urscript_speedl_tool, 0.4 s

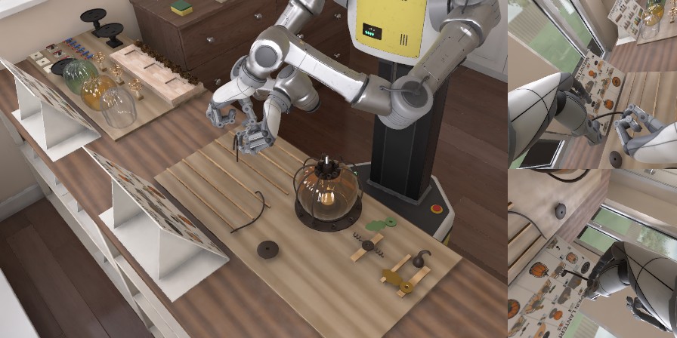R -132 867 1007, -93 31 -18, 23 16 -96, 0, tips 18 43 123, 19 57 124, 7 48 69, -11 46 61. L -129 769 967, 1 100 -5, 100 -1 -2, 25, tips 15 -22 122, 17 -79 124, 7 -47 80, -11 -44 71. Base. Camera 1903, -7 69 72, 99 10 0

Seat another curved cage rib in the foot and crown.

speedl(in_tool([0.000, 0.000, 0.000, 0.00, 0.00, 0.00]), a=5) # right
rq_move(255) # right
set_thumb([0.000, 0.000, 0.000]) # right
set_index([0.000, 0.000, 0.000]) # right
set_middle([0.000, 0.000, 0.000]) # right
set_ring([0.000, 0.000, 0.000]) # right
speedl(in_tool([0.002, -0.001, 0.006, 0.00, -0.01, -0.01]), a=5) # left
rq_move(205) # left
set_thumb([0.002, -0.014, 0.000]) # left
set_index([0.001, 0.013, 0.000]) # left
set_middle([0.000, 0.000, 0.000]) # left
set_ring([0.000, 0.000, 0.000]) # left
set_base([0.000, 0.000, 0.000])
